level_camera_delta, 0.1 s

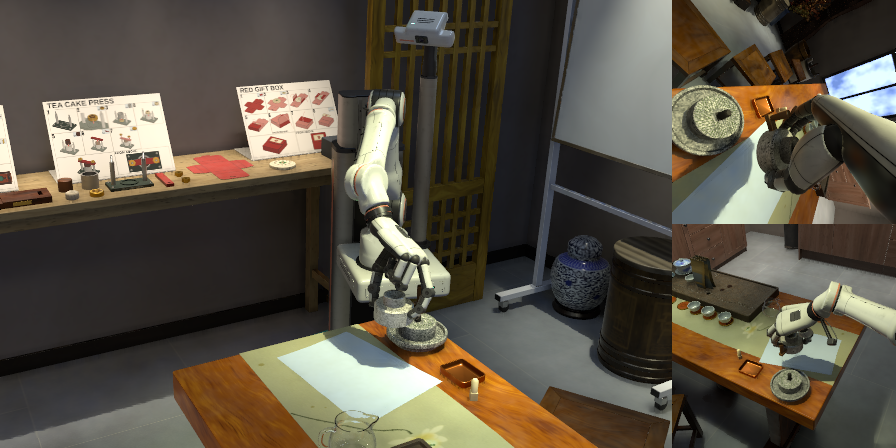R 150 786 1555, -22 91 -35, 85 0 -53, 81, tips 22 16 177, 34 118 178, 9 118 178, -14 61 80, -31 60 72. Camera 926, 1 36 93, 100 -2 0

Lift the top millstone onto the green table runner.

R480530472498500500486t501536494i498480498m500481497r500501500l501499500
